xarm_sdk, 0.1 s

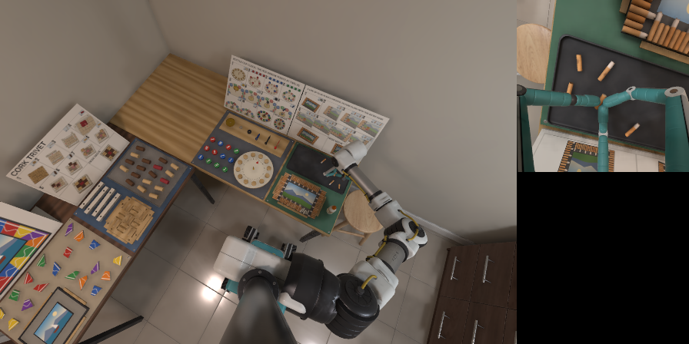R 582 -175 11, 0 1 -100, 30 95 1, 3, tips 0 -11 167, 6 4 167, -5 4 168. Camera 30 15 1178, 33 15 -93, 39 -92 0
arm.set_servo_cartesian([582.3, -175.4, 11.3, 179.5, 0.0, 162.4])
arm.set_gripper_position(17)
arm.move_thumb(0.0, -10.9, 166.7)
arm.move_index(5.6, 3.9, 167.5)
arm.move_middle(-5.4, 3.8, 167.6)

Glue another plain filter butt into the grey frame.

arm.set_servo_cartesian([542.7, -155.9, 27.0, 177.4, 0.1, 164.4])
arm.set_gripper_position(0)
arm.move_thumb(0.0, -7.2, 165.3)
arm.move_index(1.5, 0.7, 164.5)
arm.move_middle(-0.5, 0.5, 164.5)
